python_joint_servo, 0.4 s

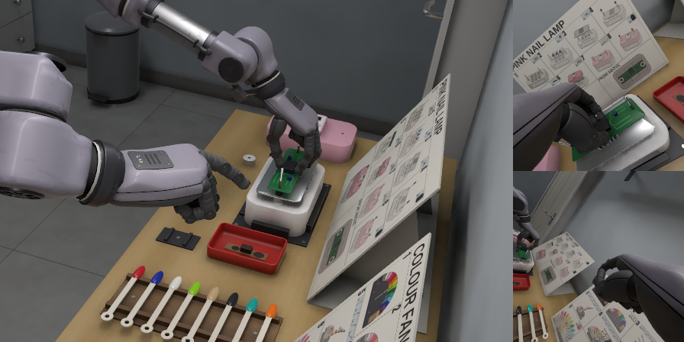R joints -34 23 127 66 -38 -53, 329 -200 293, 35 33 -88, 64 60 48, 0, tips 32 78 95, 26 110 122, 5 41 64, -11 37 59, -27 36 54. L joints -21 1 91 2 -32 1, 330 277 99, 1 -2 -100, -100 -1 -1, 21, tips 15 -29 124, 22 -65 125, 5 -65 125, -12 -43 55, -28 -40 51. Torso joints 700. Base. Camera 540 -801 759, -21 82 -53, 95 30 10
right.servo_j([-0.588, 0.408, 2.214, 1.149, -0.659, -0.922])
right.gripper.move(0.000)
right.move_thumb(0.032, 0.078, 0.095)
right.move_index(0.026, 0.110, 0.122)
right.move_middle(0.005, 0.041, 0.064)
right.move_ring(-0.011, 0.037, 0.059)
right.move_little(-0.027, 0.036, 0.054)
left.servo_j([-0.365, 0.022, 1.580, 0.032, -0.564, 0.014])
left.gripper.move(0.021)
left.move_thumb(0.015, -0.029, 0.124)
left.move_index(0.022, -0.065, 0.125)
left.move_middle(0.005, -0.065, 0.125)
left.move_ring(-0.012, -0.043, 0.055)
left.move_little(-0.028, -0.040, 0.051)
torso.move(0.700)
base.move(0.000, 0.000, 0.000)

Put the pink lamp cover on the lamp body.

right.servo_j([-0.588, 0.407, 2.215, 1.148, -0.659, -0.922])
right.move_thumb(0.032, 0.079, 0.095)
right.move_index(0.027, 0.110, 0.122)
right.move_ring(-0.011, 0.037, 0.058)
left.servo_j([-0.390, 0.033, 1.663, 0.036, -0.620, 0.025])
left.gripper.move(0.050)
left.move_thumb(0.015, -0.013, 0.124)
left.move_index(0.023, -0.080, 0.125)
left.move_middle(0.005, -0.080, 0.125)
left.move_ring(-0.012, -0.041, 0.063)
left.move_little(-0.027, -0.038, 0.058)
